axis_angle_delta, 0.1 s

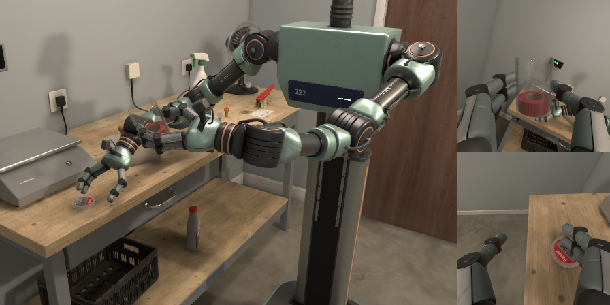R 604 -467 962, 81 3 -59, 4 -100 0, 90, tips 0 -54 146, 12 53 147, -12 54 146. L 710 -155 1258, 21 -98 6, -92 -17 35, 50, tips 0 35 145, 12 -33 146, -12 -32 146. Camera 1330 404 1535, -79 -48 -38, -53 85 2

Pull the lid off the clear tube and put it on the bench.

right position: -4.1 -0.9 -1.5; rotation: 0.51 -0.29 0.81 0.1; thumb: 0.0 0.0 -0.1; index: 0.0 0.0 0.0; middle: 0.0 0.0 0.1
left position: -0.1 0.0 0.1; gripper: 3.5; thumb: 0.0 -3.2 -1.1; index: 0.0 2.6 -0.8; middle: 0.0 2.6 -0.8
